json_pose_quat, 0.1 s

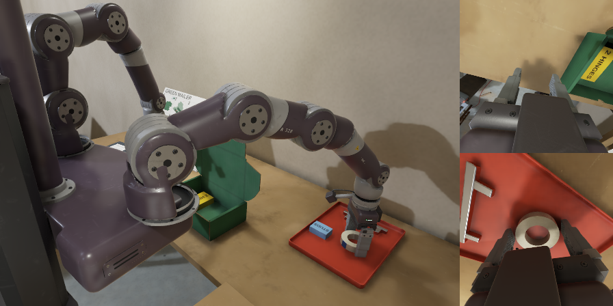R 536 -433 817, 0 0 -100, -83 -56 0, 90. L 365 218 917, 1 0 -100, 0 -100 0, 56. Base. Camera -229 -571 1396, 71 56 -41, 63 -78 2
{"right": {"position": [0.536, -0.433, 0.817], "rotation": [0.001, -0.883, 0.470, -0.002], "gripper": 0.090}, "left": {"position": [0.365, 0.218, 0.917], "rotation": [0.000, 1.000, -0.001, 0.004], "gripper": 0.056}, "base": [0.000, 0.000, 0.000]}

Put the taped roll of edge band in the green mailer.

{"right": {"rotation": [0.001, -0.883, 0.470, -0.003]}, "left": {"position": [0.366, 0.219, 0.917]}}
